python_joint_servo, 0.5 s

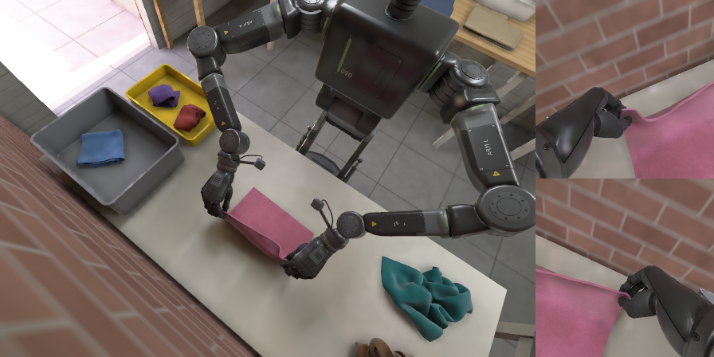R joints 70 41 -93 98 15 -43 94, 574 -108 112, 28 30 -91, 96 1 30, 0, tips 17 46 122, 23 57 125, 4 53 125, -13 50 121, -28 52 109. L joints 89 41 -121 98 6 -34 123, 573 134 112, 28 -34 -90, -96 -1 -29, 0, tips 20 -49 121, 20 -60 127, 5 -48 122, -13 -48 122, -27 -50 109. Torso joints 351. Base. Camera 719 106 892, -38 -20 -90, -60 80 7
right.servo_j([1.213, 0.716, -1.630, 1.704, 0.266, -0.743, 1.646])
right.gripper.move(0.000)
right.move_thumb(0.017, 0.046, 0.122)
right.move_index(0.023, 0.057, 0.125)
right.move_middle(0.004, 0.053, 0.125)
right.move_ring(-0.013, 0.050, 0.121)
right.move_little(-0.028, 0.052, 0.109)
left.servo_j([1.548, 0.711, -2.114, 1.709, 0.112, -0.600, 2.140])
left.gripper.move(0.000)
left.move_thumb(0.020, -0.049, 0.121)
left.move_index(0.020, -0.060, 0.127)
left.move_middle(0.005, -0.048, 0.122)
left.move_ring(-0.013, -0.048, 0.122)
left.move_little(-0.027, -0.050, 0.109)
torso.move(0.351)
base.move(0.000, 0.000, 0.000)

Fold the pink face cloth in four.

right.servo_j([1.128, 0.754, -1.625, 1.866, 0.029, -0.898, 1.767])
right.move_thumb(0.020, 0.072, 0.107)
right.move_index(0.020, 0.039, 0.117)
right.move_middle(0.005, 0.046, 0.121)
left.servo_j([1.454, 0.792, -2.061, 1.841, -0.100, -0.726, 2.178])
left.move_thumb(0.020, -0.072, 0.108)
left.move_index(0.019, -0.034, 0.116)
left.move_middle(0.005, -0.045, 0.121)
left.move_ring(-0.013, -0.049, 0.122)
